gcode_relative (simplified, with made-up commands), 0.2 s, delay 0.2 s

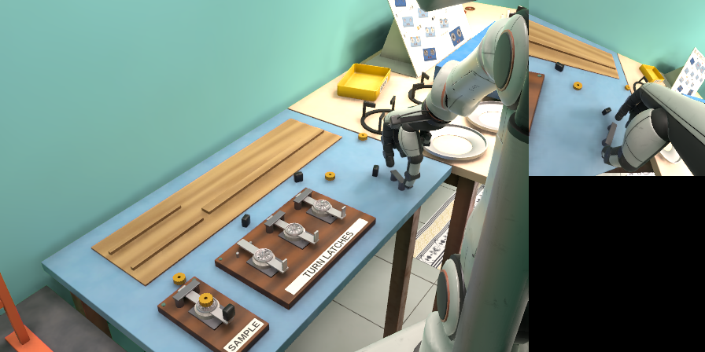R 496 -195 39, 0 0 -100, 98 -18 0, 41, tips 21 24 176, 21 109 178, 9 62 106, -14 57 94, -30 55 84. Base. Camera -288 490 736, 75 -34 -57, -44 -90 -4

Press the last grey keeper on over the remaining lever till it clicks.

G91 G1 X0.3 Y-0.1 Z-4.6 A0.0 B0.0 C0.0 S40.6
